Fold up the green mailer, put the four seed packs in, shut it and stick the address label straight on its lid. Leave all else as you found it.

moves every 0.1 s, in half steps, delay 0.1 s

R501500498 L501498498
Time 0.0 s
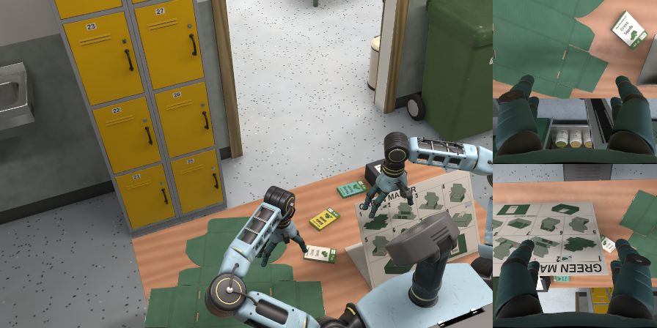C541 R587783513500600500405500469112t519434631i519566631m481566631r481434631e660742494 L505804491500600500595500531112t519566631i519434631m481434631r481566631e468761425

R501496498 L501496498
R501486498e498488501 L501486498e501488502
R501472498e498474501 L502474499e501474502
R501458498e498458501 L502458499e501458502
R501444498e498450501 L501444498e501448502
R502434499e496444501 L501434498e502442501
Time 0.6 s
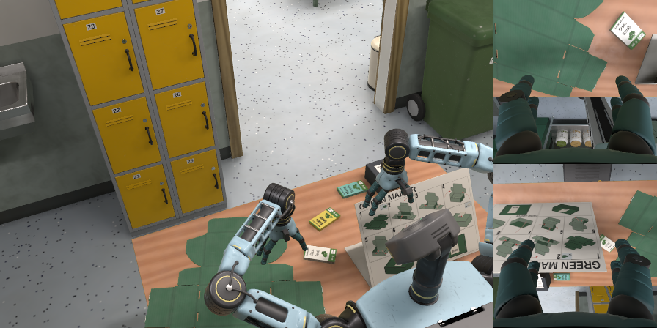C541 R587779513500600500405500469112t519434631i519566631m481566631r481434631e660739494 L505800491500600500595500532112t519566631i519434631m481434631r481566631e468757425

R502436499e498444501 L501434498e501442502
R502438499e498444501 L502436499e501442504
R501442498e498444501 L502440499e501444502
R501446498e498446501 L502446499e501444502
R501446498e498446501 L501446498e501446502
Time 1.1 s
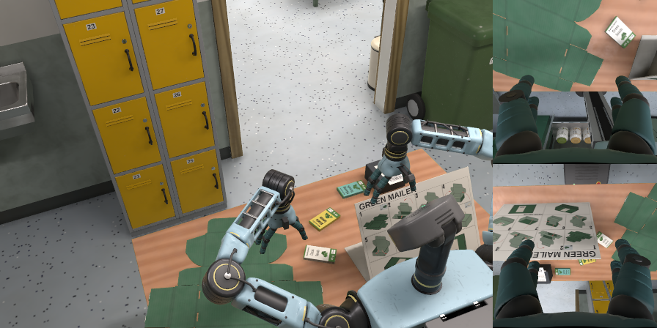C541 R587767513500600500405500469112t519434631i519566631m481566631r481434631e659728494 L505787491500600500595500532112t519566631i519434631m481434631r481566631e468746425

R501446498e499448502 L501446498e501446502
R501444498e499446502 L501444498e501446502
R501444498e501446502 L501444498e501444502
R503444497e500444500 L501444498e501444502
R503446497e500446500 L501446498e501446502
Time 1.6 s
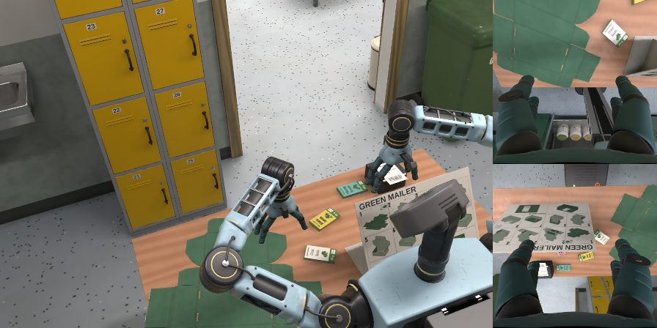C541 R587756513500600500405500469112t519434631i519566631m481566631r481434631e659716494 L505776491500600500595500532112t519566631i519434631m481434631r481566631e468735425

R503446497e498448501 L501446498e501446502
R502448499e499448502 L503448497e501448502
R502448499e499448502 L502448499e501446502
R502456499e501448502 L502454499e499448502
R501468498e501458504 L502466499e499458502
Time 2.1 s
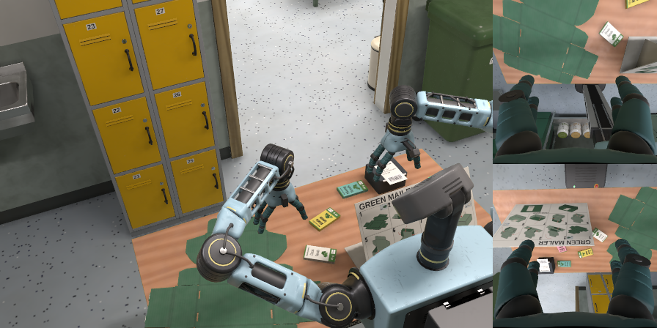C541 R587745513500600500405500469112t519434631i519566631m481566631r481434631e659705494 L505765491500600500595500531112t519566631i519434631m481434631r481566631e468723425

R501482498
hold
hold
hold
hold
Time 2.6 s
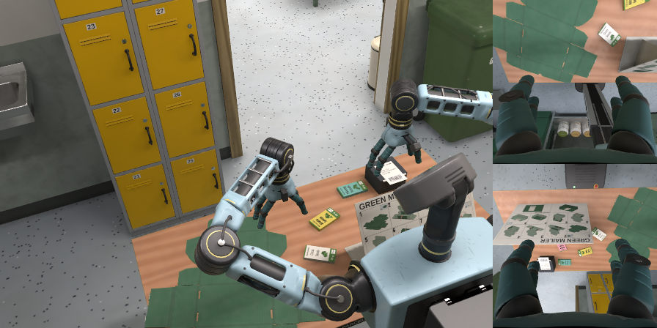C541 R587741513500600500405500469112t519434631i519566631m481566631r481434631e660700494 L505761491500600500595500531112t519566631i519434631m481434631r481566631e468718425

B499504500
B498510500
B496518500
B494526500
B492533500
B491539500
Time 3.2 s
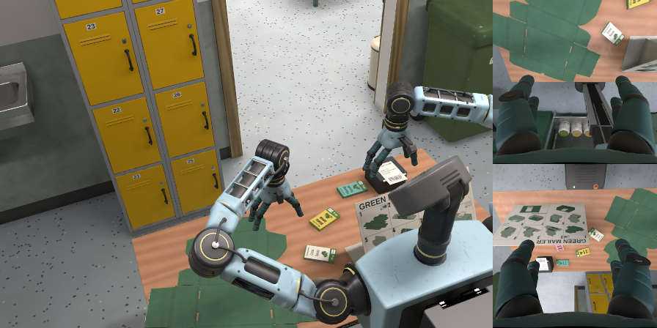C541 R582741510500600500405500469112t519434631i519566631m481566631r481434631e654700491 L500761488500600500595500531112t519566631i519434631m481434631r481566631e462718421

B490545500
B488551500
B487556500
B486560500
B486563500
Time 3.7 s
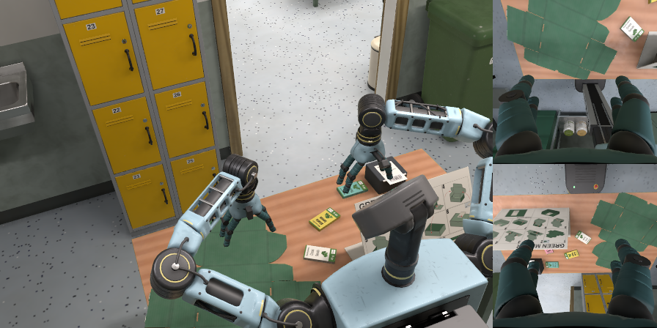C541 R561741497500600500405500469112t519434631i519566631m481566631r481434631e633700478 L479761475500600500595500531112t519566631i519434631m481434631r481566631e441718409

B485566500
B484569500
B484570500
B484571500
B484570500
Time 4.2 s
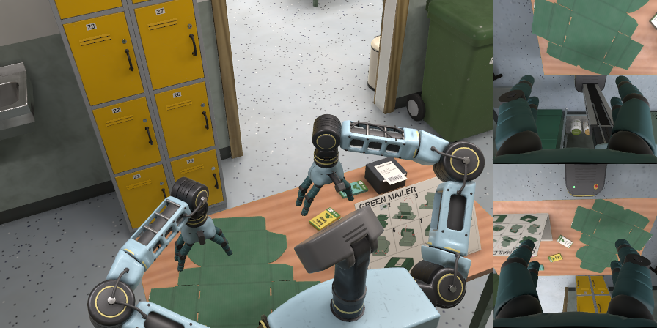C541 R531741479500600500405500469112t519434631i519566631m481566631r481434631e604700460 L449761457500600500595500531112t519566631i519434631m481434631r481566631e411718391

B484569500
B484567500
B485565500
B486561500
B487557500
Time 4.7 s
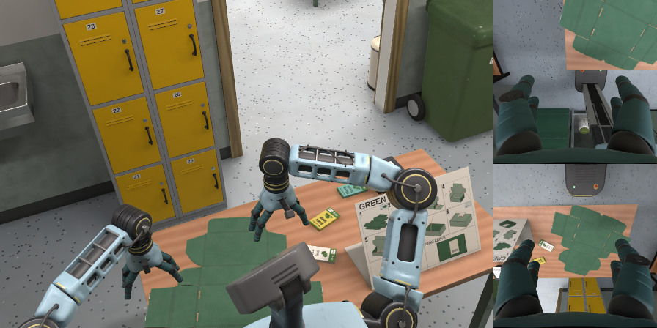C541 R500741460500600500405500469112t519434631i519566631m481566631r481434631e573700441 L418761438500600500595500531112t519566631i519434631m481434631r481566631e381718372

B488552500
B489547500
B491541500
L506498498 B492535500
B494528500
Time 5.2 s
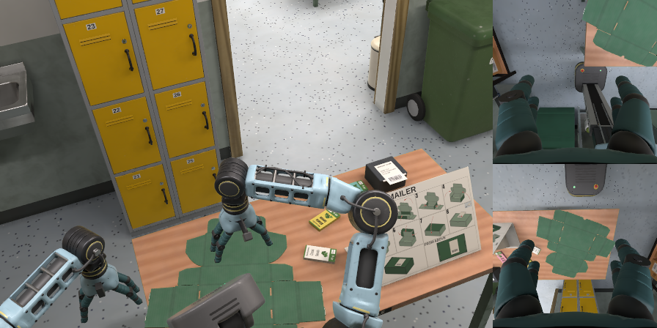C541 R477741446500600500405500469112t519434631i519566631m481566631r481434631e550700428 L395761424500600500595500531112t519566631i519434631m481434631r481566631e358718359

B495521500
B497513500
B499506500
B500503498
B500506495
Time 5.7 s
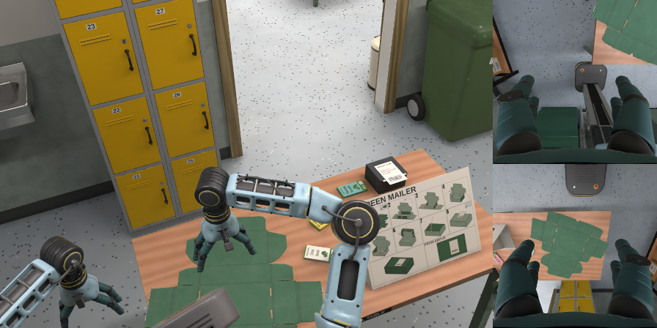C541 R468741441500600500405500469112t519434631i519566631m481566631r481434631e542700423 L386761419500600500595500531112t519566631i519434631m481434631r481566631e350718354

B500511491
B501516487
B502520482
B502525478
B502529474
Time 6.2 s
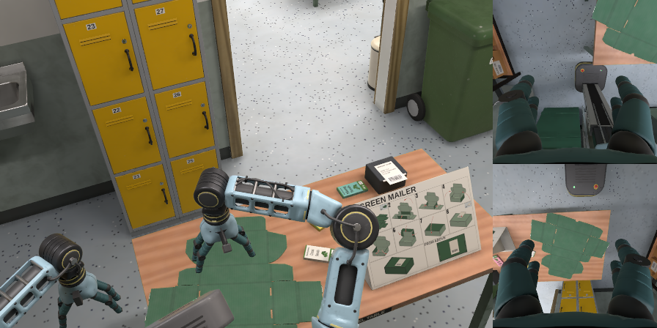C541 R467741440500600500404500472112t519434631i519566631m481566631r481434631e539700419 L384761421500600500596500528112t519566631i519434631m481434631r481566631e344718356

B503533470
B503537467
B504542463
B504546460
B505549456
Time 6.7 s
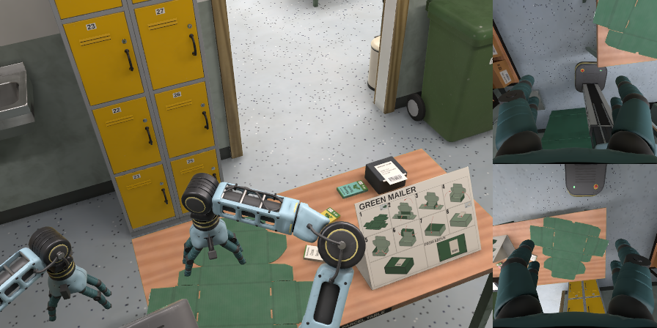C541 R461741437500600500402500483112t519434631i519566631m481566631r481434631e530700407 L377761426500600500598500517112t519566631i519434631m481434631r481566631e330718366

B505552454
B505556451
B506559448
B507561445
B507563443
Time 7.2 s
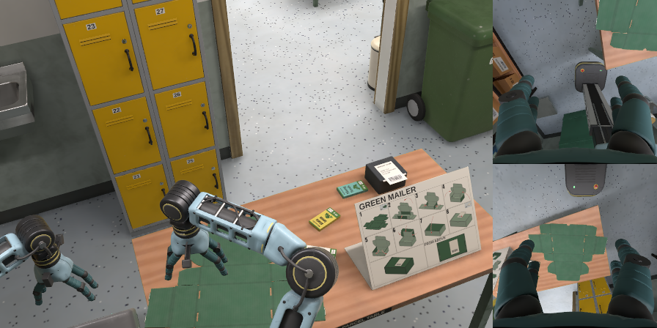C541 R451741432500600500400500499112t519434631i519566631m481566631r481434631e514700392 L366761436500600500600500501112t519566631i519434631m481434631r481566631e310718385

B507566441
B507568440
B508570438
B508571437
B508572436
